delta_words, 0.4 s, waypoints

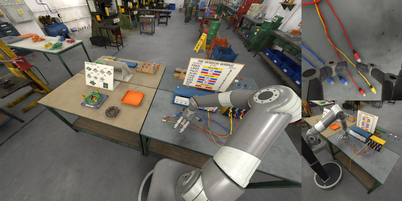R 322 819 474, 1 100 1, -74 1 -67, 18, tips 0 -22 158, 30 124 157, 0 20 160, -30 125 157. Base. Camera 888, 0 74 67, 100 0 0

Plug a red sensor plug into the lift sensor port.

R left 7 down 1 near 4 ccw 2 open 1t500500499i500500500m500500500r500500500 B500500500
